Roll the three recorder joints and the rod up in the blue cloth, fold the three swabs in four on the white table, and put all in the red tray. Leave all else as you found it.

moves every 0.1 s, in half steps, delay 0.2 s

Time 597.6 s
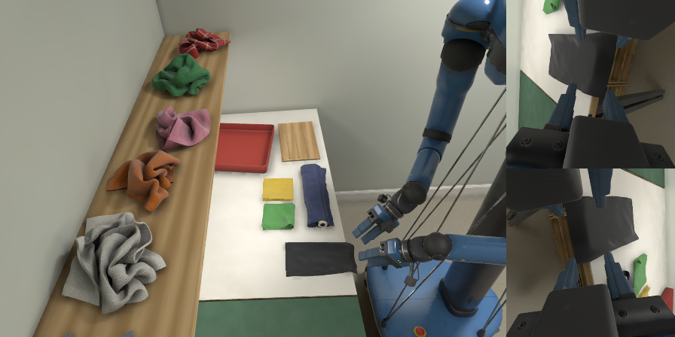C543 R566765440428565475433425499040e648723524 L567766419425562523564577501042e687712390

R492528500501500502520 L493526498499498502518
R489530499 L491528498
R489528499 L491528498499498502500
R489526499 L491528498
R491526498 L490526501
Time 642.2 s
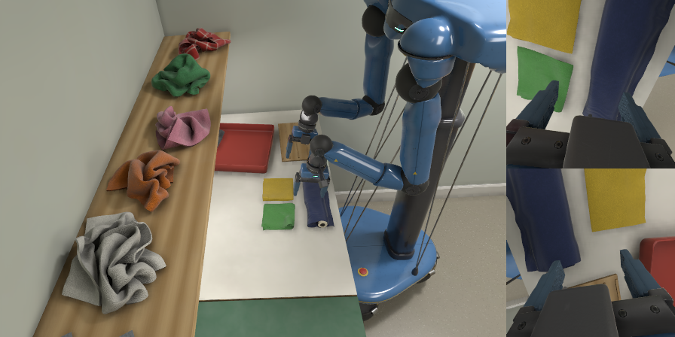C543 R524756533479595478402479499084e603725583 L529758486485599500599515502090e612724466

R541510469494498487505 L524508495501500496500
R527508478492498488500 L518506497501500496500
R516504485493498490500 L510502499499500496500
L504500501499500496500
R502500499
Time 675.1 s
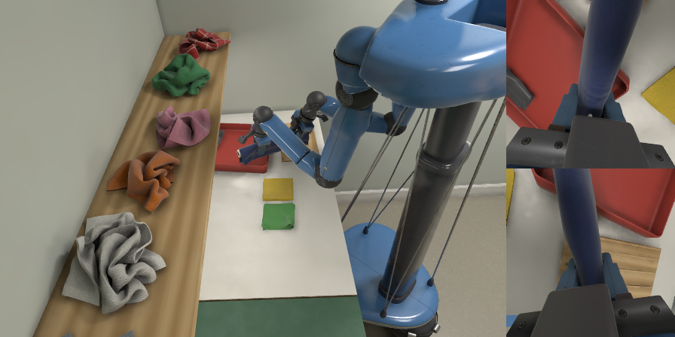C543 R516750562461590519463466586034e614724545 L480751547486594531537534414036e543724477

R498500501 L498498501
R494500500500502500500 L492498502500502500500
R487500500500504500500 L485498505500504500500
R484500501500506500500 L479500506500506500500
R475498501502506499500 L474500510502506499500
R471498502502508499500 L466498512502508499500
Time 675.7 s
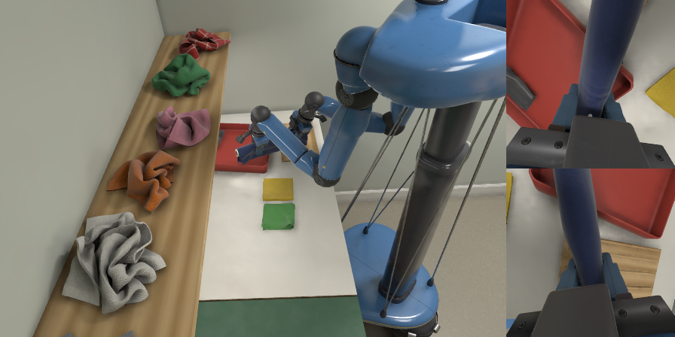C543 R514751563462590520465466587034e611723545 L477751548487594532535534413036e541723479

R467498501500510500500 L462498513501510502500
R463498501501510502500 L459498516501510502500
R459498502501510502500 L455498517501510502500
R457500502500512500500 L451498517500512500500
R455500503502512499500 L449498519502512499500
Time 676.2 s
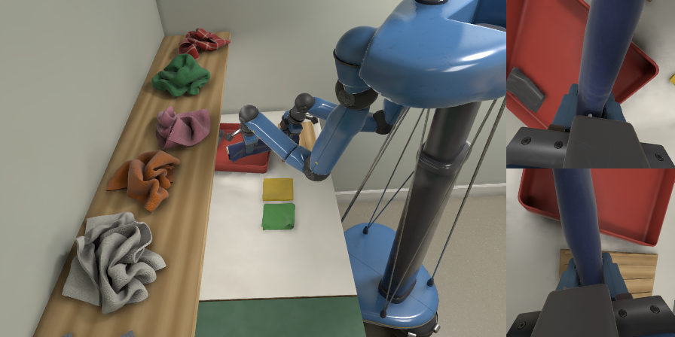C543 R505751563464590524472465589034e604721545 L467751552490594533528535410036e534721484

R452498501502512501500 L447500520502512501500
R451498502501514502500 L447500520501514502500
R451498502500514500500 L447498520501514502500
R452498501500514500500 L447496520502512501500
R452500501502514501500 L449498519502512499500
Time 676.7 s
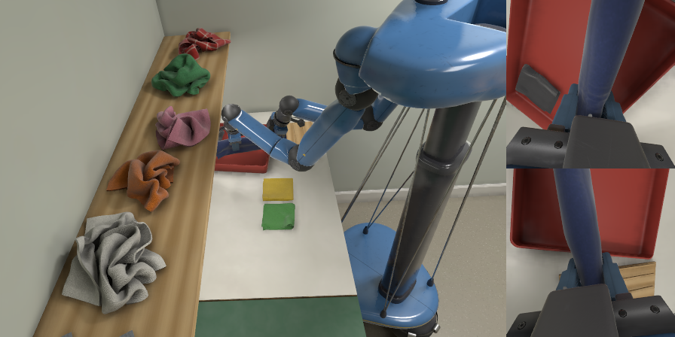C543 R492751564467590529484464592034e591716544 L453752557494593535516536408036e522715491

R452500501502512501500 L451498519500514500500
R454498501500510500500 L453498518501512502500
R457498502500512500500 L457498517502510501500
R461498501501512502500 L459498516502510501500
R465498500501508502500 L462498513501510502500
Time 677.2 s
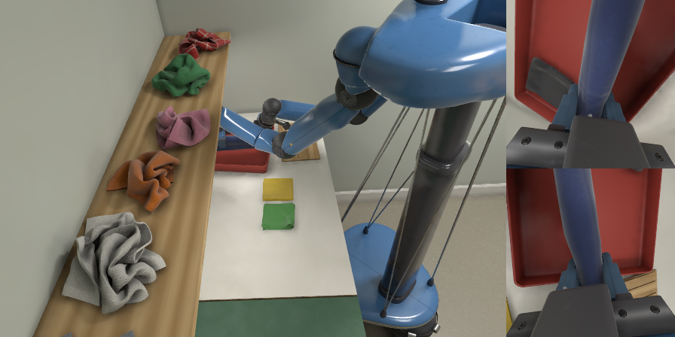C543 R478751565471589534495463593034e576708544 L439752563498593537505537407036e508706497

R469500501500508500500 L468498512500508500500
R473500500500508500500 L474500510500506500500
R477500500500506500500 L478500509501506502500
R485500500 L485500506
R494500500500502500500 L492498502500502500500
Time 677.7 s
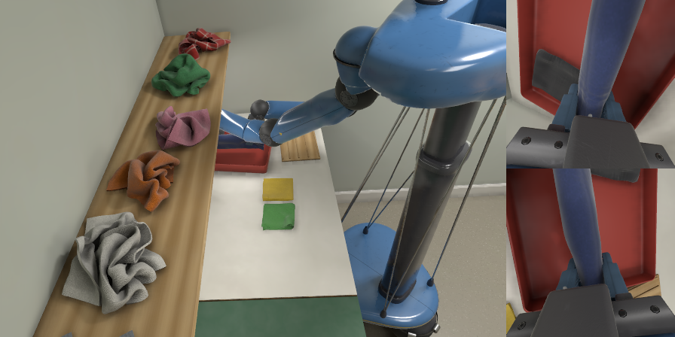C543 R469752565474589537503463593034e565698543 L430752566501593537497537407036e498695502

R498504499 L498502501
R499508498 L500508500
R502514499 L500516500
R502518499 L500518500
R500516500 L502514499
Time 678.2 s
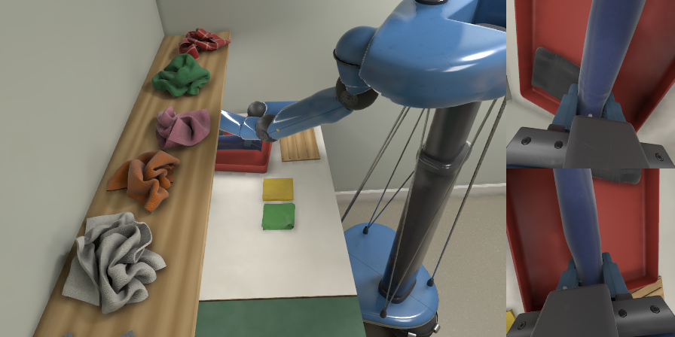C543 R467753565474589537504463593034e562694543 L428754567502593537496537407036e495691503

R500510500 L500508500
L502504499
R502500499
hold
L500498500
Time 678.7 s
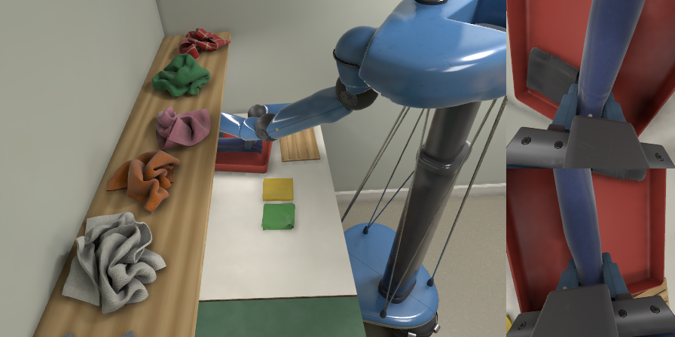C543 R467757565474589537504463593034e562694543 L428758567502593537496537407036e494691504

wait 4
L500496500
hold
hold
L502498499
hold
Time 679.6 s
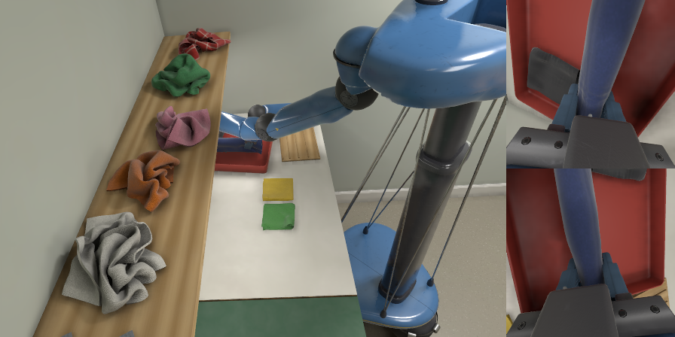C543 R467757565474589537504463593034e562694543 L428757567502593537496537407036e494691504

hold
hold
R502500499 L500502500
R502506501 L501506502
R501512502 L501510504
R501516504 L501514504
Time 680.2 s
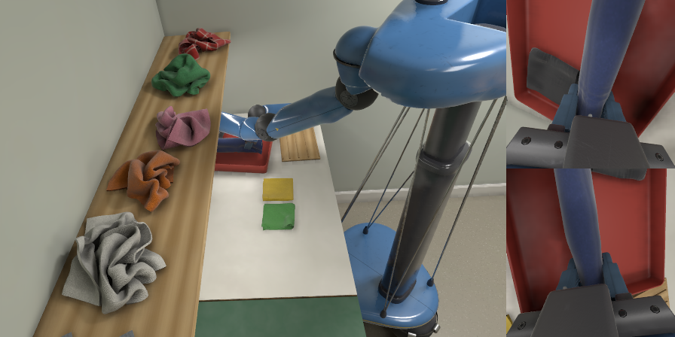C543 R467757565474589537504463593034e562694543 L428758567502593537496537407036e494691504

R501518504 L501518504
R501518504 L501520504
R501516504 L501516504
R501514502 L501512502
R501512498 L501512498
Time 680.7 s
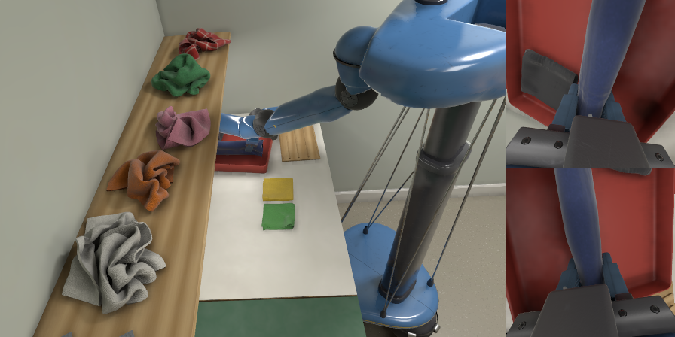C543 R467762566474589537504463593034e561693544 L428763568502593537496537407036e493688505

R500510494 L500510494
R499508490 L499508490
R499508488 L499506488
R500506487 L498506486
R500504487 L499504488
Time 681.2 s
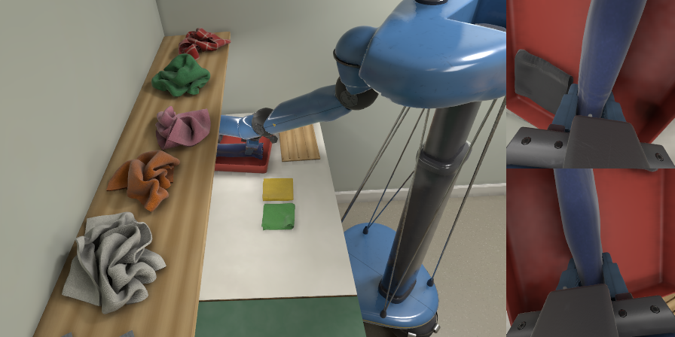C543 R467766565474589537504463593034e559691543 L428766567502593537496537407036e492686506

R500504487 L500504487
R499502488 L500502487
R499502490 L499502490
R499502490 L499502490
R499502490 L499502490
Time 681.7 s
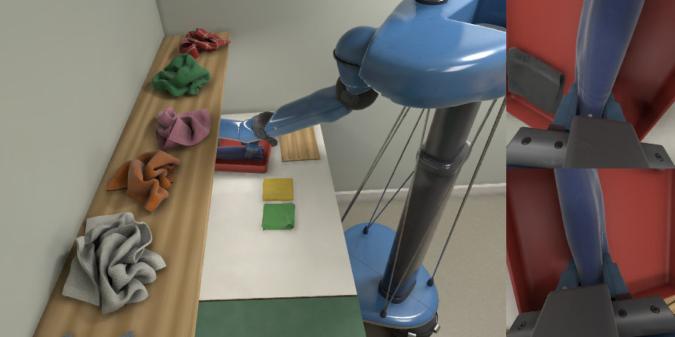C543 R467767562474589537504463593034e558689541 L428767564501593537496537407036e493689503

R499502490 L499502490
R500502492 L500502492
R501502496500500500500
hold
hold
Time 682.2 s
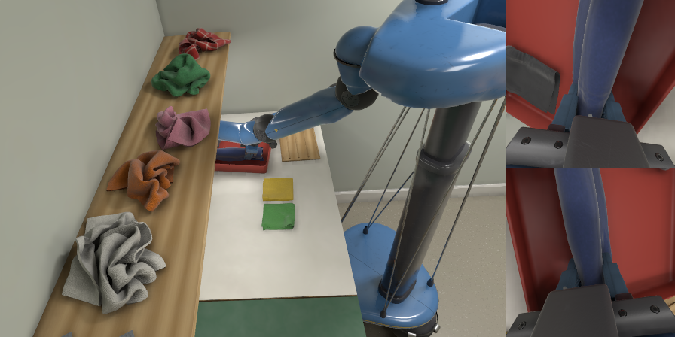C543 R467767559474589537504463593034e557687540 L427768562501593538496538407036e493690502

hold
L499500498
R499502498500500500510 L499502498500500500510
R499500498 L500500500
R500500500500500500505 L500498500498500501504
R500500500
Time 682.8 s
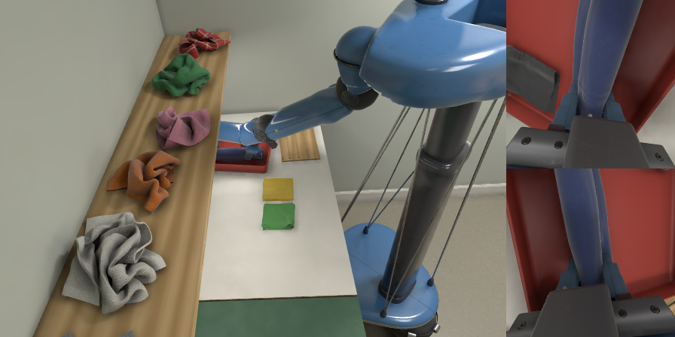C543 R467767559474589538504462592034e557687540 L427768561501592538496538408036e493691501

L500498500
hold
R499498498498500501497
hold
R500498500500500500506 L499500498500500500504
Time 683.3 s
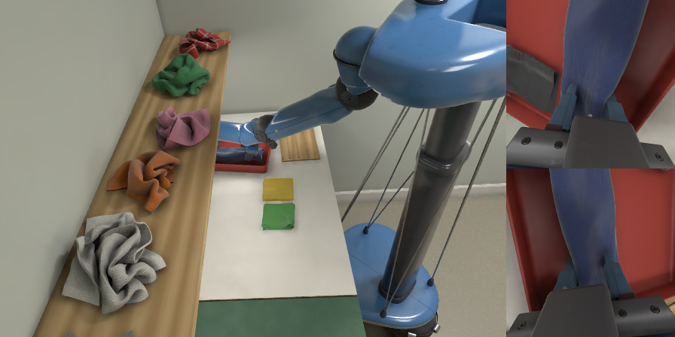C543 R467767559474589538504462593036e557687540 L427768561501593537496537407040e493691502

hold
R499500498
L502498499
hold
hold
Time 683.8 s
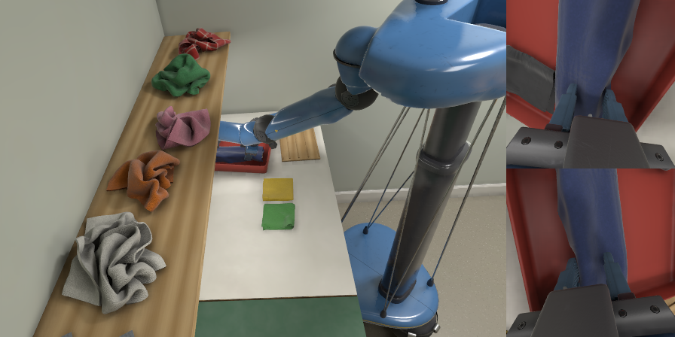C543 R466767559474589537504463593043e556687540 L427768561501593537496537407040e493691501

R502500499500500500504 L500500500502500499504
hold
R500500500500500500504 L499500498500500500504
hold
R500500500500500500504 L500500500500500500504
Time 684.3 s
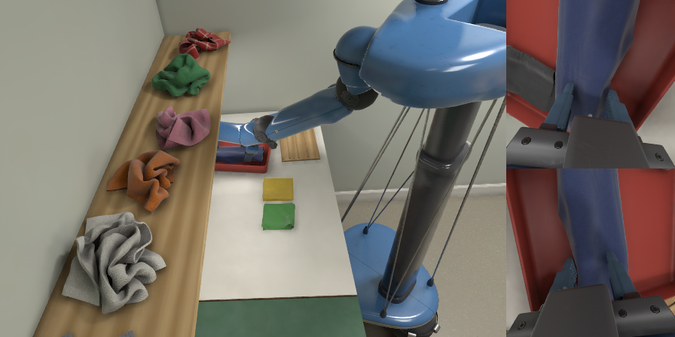C543 R466768559474589537504463593047e557687540 L427768561502593538496538408048e493691501

hold
R500498500500500500505 L500500500500500500504
R501498502 L502500501
R501500502500500500503 L501498502500500500504
R502500501 L501498502
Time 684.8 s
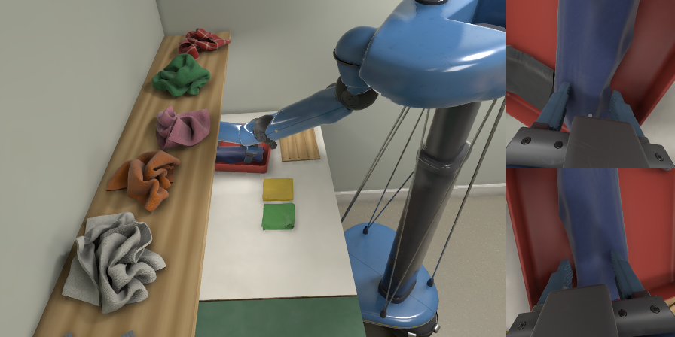C543 R466768559474589537504463593059e556686540 L427768561502593538496538407060e493691501

R501498502500500500505 L501498502500500500504
R501500502 L502500501
R501500502 L501500502500500500503
R501500502 L501500502
R501498502 L501498502
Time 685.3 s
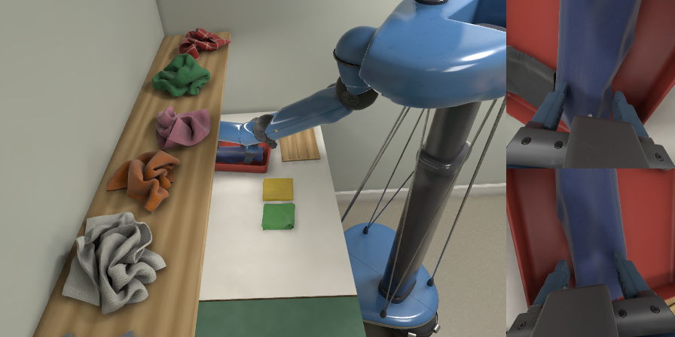C543 R466768559474589537504463593067e556687540 L427768561502593538496538407068e493690502

L501498502
R502500499500500500503
hold
hold
R500498500
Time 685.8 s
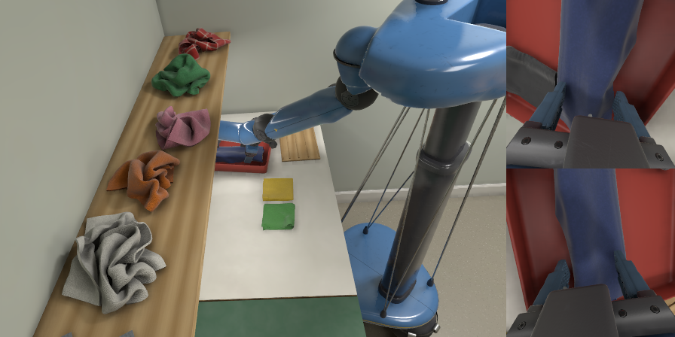C543 R466768560474589537504463593067e557687540 L427768562502593538496538407071e493690502

hold
hold
hold
R504492499 L502494499500500500497
R506484500500500500496 L502488499500500500495
R512476499 L501482498
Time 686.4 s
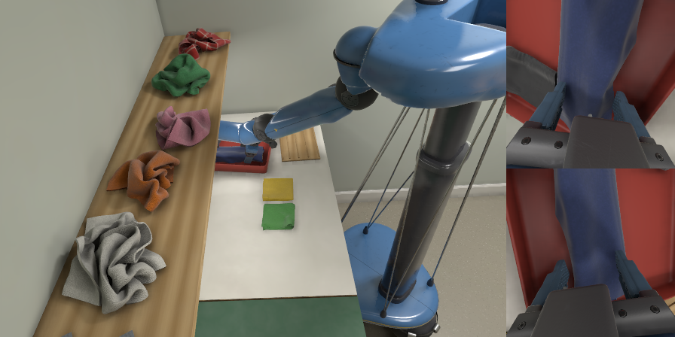C543 R466767560474589537504463593070e557687540 L427768562502593538496538407071e493690502

R514468498500500500494 L501476498
R518466499 L501474498500500500497
R521468500500498500500 L502474499500500500494
R523472506499490496500 L502478499
R525474515498482492495 L504484501498500501490
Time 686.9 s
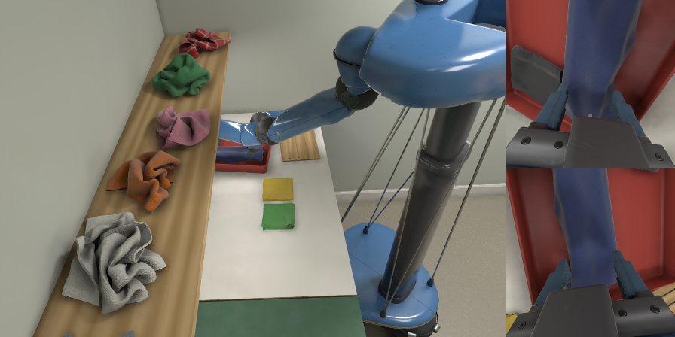C543 R470760559474589537504463593064e564696540 L428763561502593538496538407063e495693501

R529476527497478490500 L507492504495500506500
R534478536499476490500 L512494511493500511490
R537480541497476490500 L516494520493500512500
R540480544497476490496 L525496528494500514491
R540484544497476490500 L528498531492498515500
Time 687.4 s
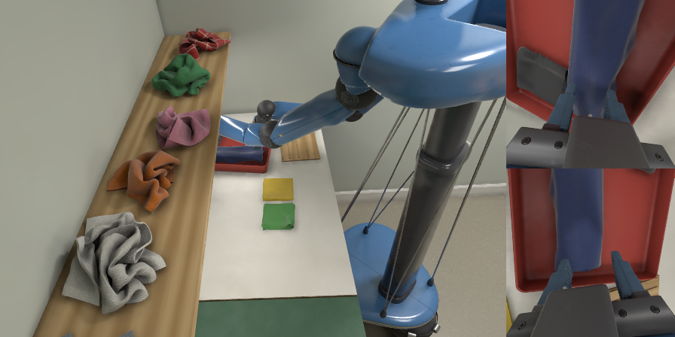C543 R477753564474592531486465593059e572704544 L429759562498594535494534406039e499697501

R539490541497476490500 L531498535491498513490
R540494536498480492500 L532498537491500513500
R541498534500484492496 L529500535492500515493
R546500535500484492500 L529504535492500515500
R548498536500484494500 L531508535490500515495
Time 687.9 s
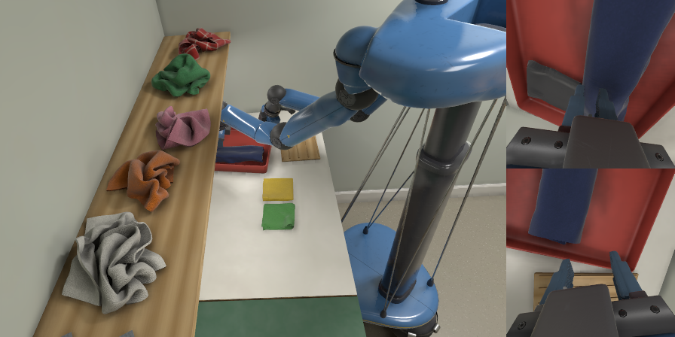C543 R490750577476595522462470587051e582711551 L438759572484595527491525404014e509702506

R550498535500484494500 L532514537490500515500
R552498535500484492500 L531518535490500515494
R549498533500484492500 L525520528490500515500
R544500531500484492496 L516522520490500515500
R537498527500484492500 L507522510495500510500
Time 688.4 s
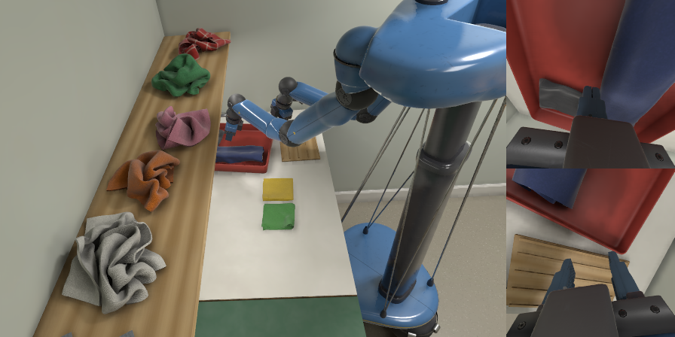C543 R502749586479596519448473581051e589714554 L445762581471594519488516402000e516703511

R532498522500484492494 L502524501
R523500514500484492500 L499524498
R515500508500486494500 L499524498
R507498504501490496500 L500518500
L500512500
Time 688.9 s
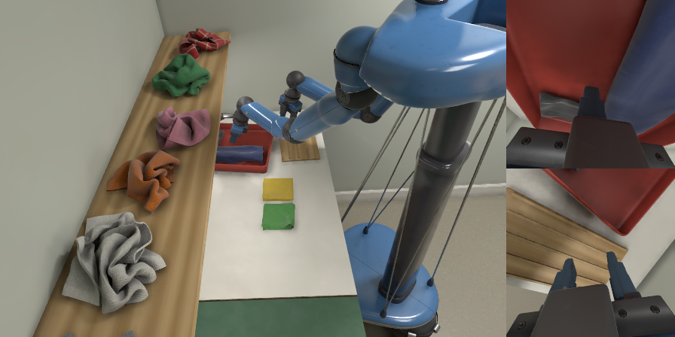C543 R512749592484598515434478572045e593716557 L447769584464592514487510401000e518703513

L500506500
hold
hold
hold
R500500500 L501498496
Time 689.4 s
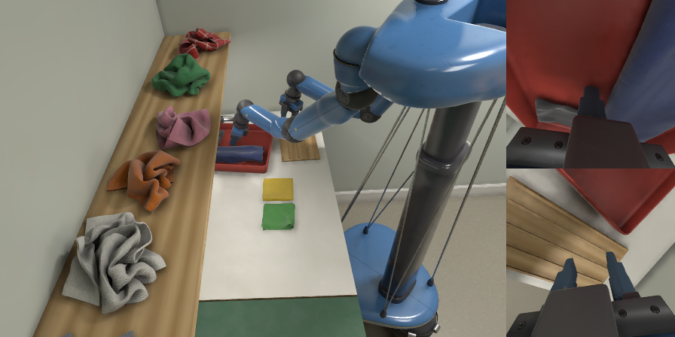C543 R513749593485598515430479568045e593716557 L447772584464592515487510401000e517702514

L500498492
L499500488
L498500486
L497498484
L499500482
L499500482
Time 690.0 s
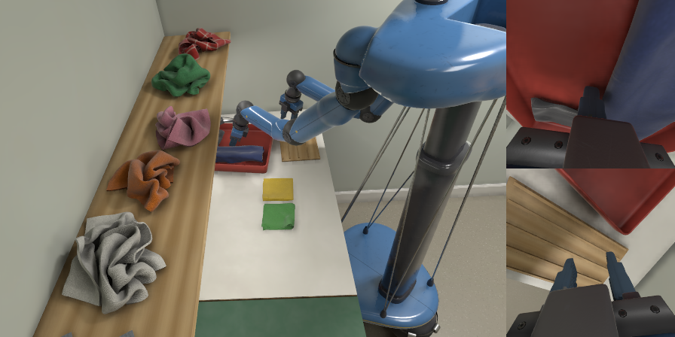C543 R513749593485598515430479568045e593716557 L447772581464592515487511401000e518704512

L497498482
L497500482
L499500482
L499500484
L498500486
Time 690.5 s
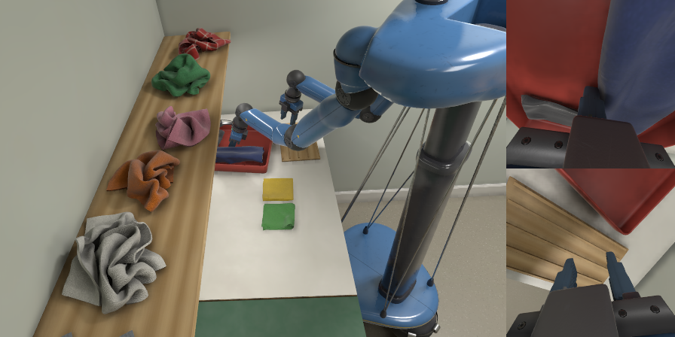C543 R513749593485598515430479569045e593716557 L446772576464592515487511401000e519707508

L499500488
L498500492
L499500496
hold
hold
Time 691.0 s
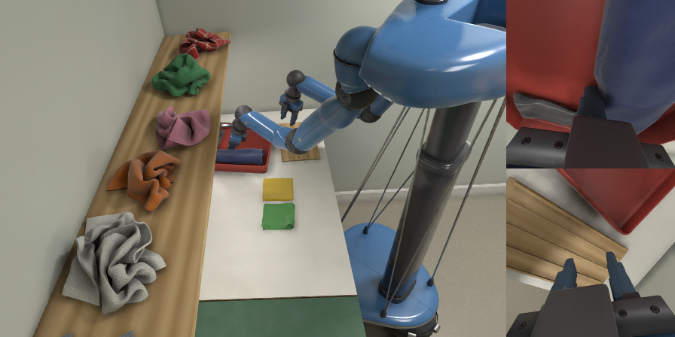C543 R513749593485598515430479569045e593716557 L446772573464592515487511401000e520709505

hold
hold
R498500501 L501496504
R497502503498500499500 L502492508
R494504508497500497500 L503488512
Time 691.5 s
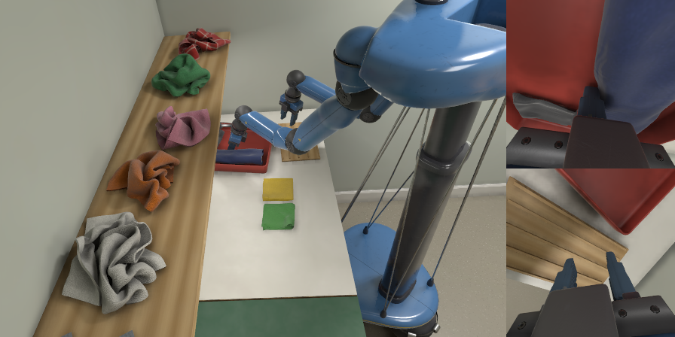C543 R513749593485598515430479569045e593716557 L446772573464592515487511401000e520709505

R491506511497500497500 L506484513
R489508512 L507476510
R487510512498500499500 L511470507
R486512515497500497500 L514466506
R484512517 L516464506
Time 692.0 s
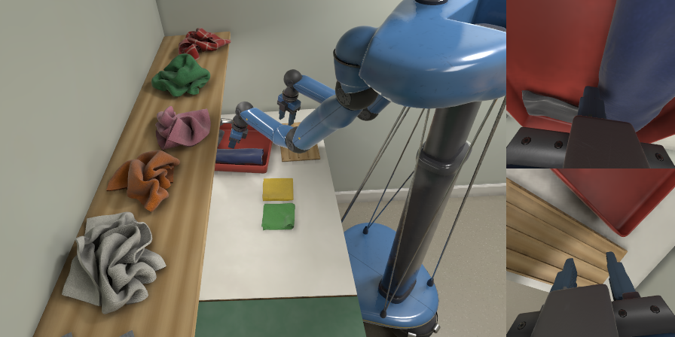C543 R510751595487598513430482569045e590714559 L447768575464592515487510401000e520708507

R484510517499500498500 L518468505
R484510517498500499500 L520476503499498498510
R484510515498500499500 L521486502501488496508
R486510515497500497500 L526492503503478491511
R489508514 L530496502505472488500
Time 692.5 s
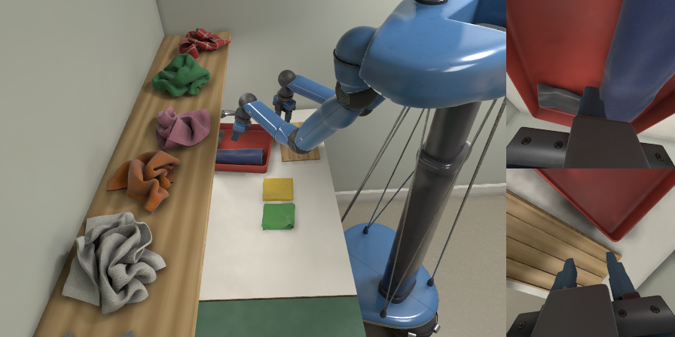C543 R506754600489599510429486569045e584710563 L452759577465592514489511401000e523709507

R491506511499500498500 L532496503504470486507
R492504507498500499500 L536496502504472486500
R495504504498500499500 L538494501505472488506
L540496501503472489500
L540496501503472489506
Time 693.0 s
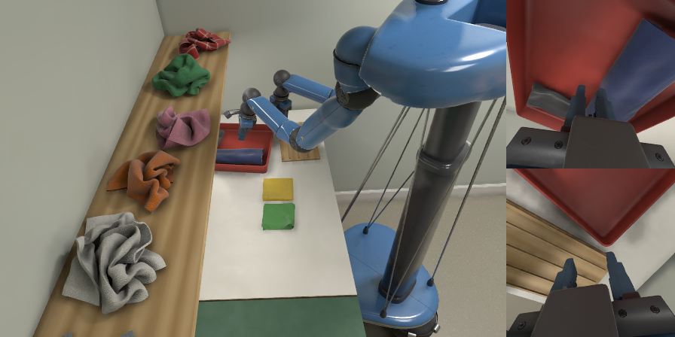C543 R503757603492599508429489570045e580706566 L461758578472596510517515402023e525709508

L540496503505472488500
L538498503504472486505
L534498501504472486500
L530496502505472488506
L527498500505472488500
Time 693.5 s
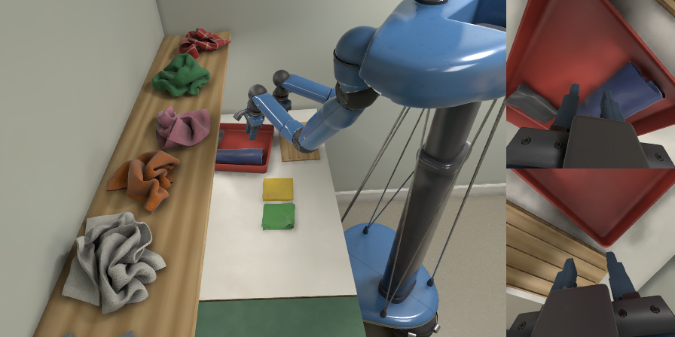C543 R503757603492599507429489570045e580706566 L471757578480598507542515410034e527710508

L523498501502472487506
L517498501502472487500
L511498501505474488500
L504500499504484493500
hold
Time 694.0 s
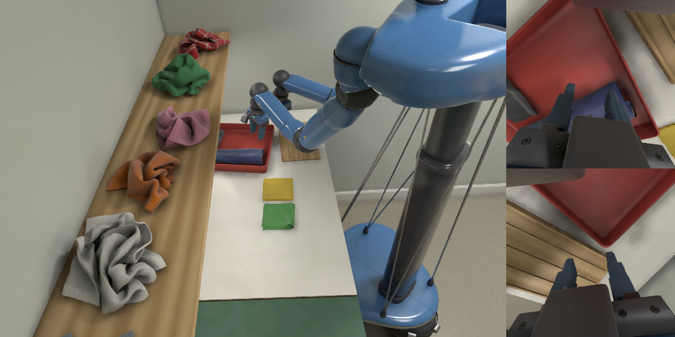C543 R503757603492599507429489570045e580706566 L478756578490599506566511426046e527710509

hold
hold
B499499503
B496497510
B492494521
R502496499 B489490533
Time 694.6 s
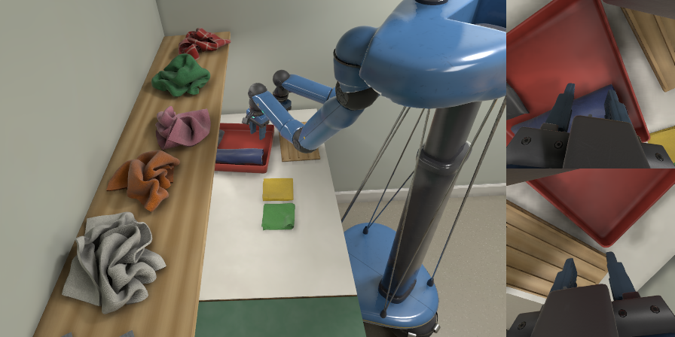C543 R502757602492599507429489569045e580706565 L478757577493599507572510431046e527710507

B485486544
B482483552
B479481560
B478479566
B476477571
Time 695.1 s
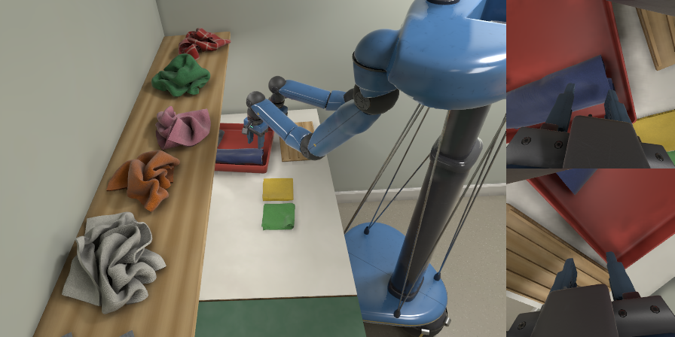C543 R497757587491599506420489559045e579706561 L476757559492599506580510441046e534710497

B475476574
B475475576
B475475576
B475476574
B476478571
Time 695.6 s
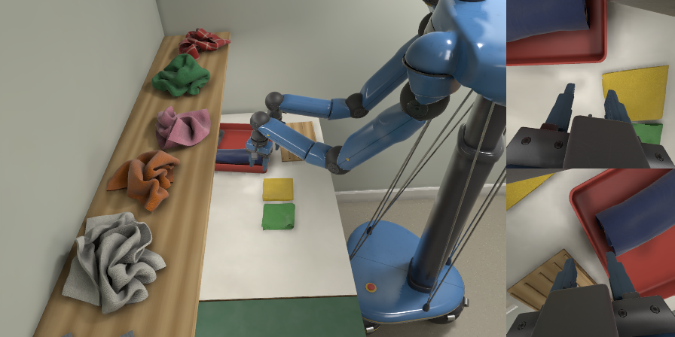C543 R493757554490599504407489535045e579706552 L481757522490599504593510465046e554710478

B478479565
B481481558
B484484550
B486488541
B489491530
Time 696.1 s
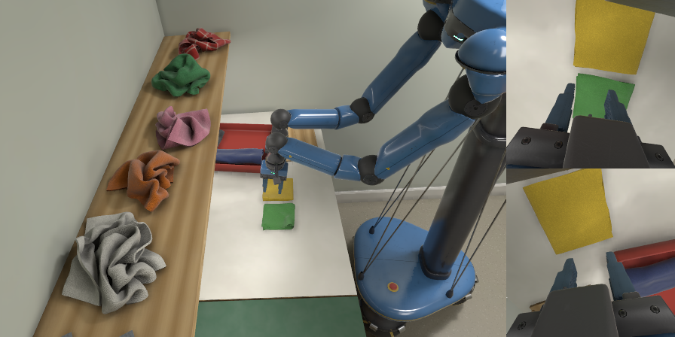C543 R499756521489599501401489507045e582706542 L496756486489599501599511493046e580710464

B493494519
B498498508
hold
hold
hold
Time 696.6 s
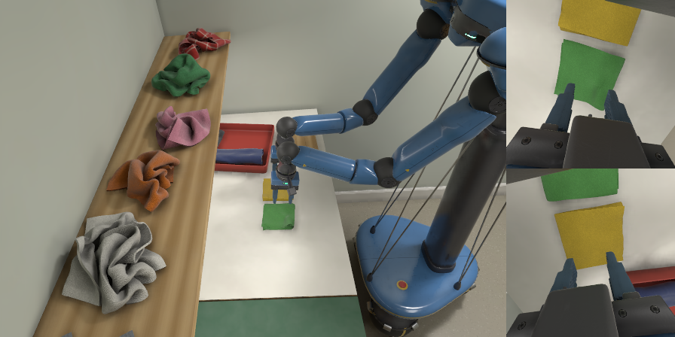C543 R502756512489599500401489499045e583706540 L503756477489599500599511501046e586710462

hold
hold
R499506498499500498500 L500506500499502498500
R497516497500502494500 L496516499500504494500
R496526495502502491500 L493526496500506492500
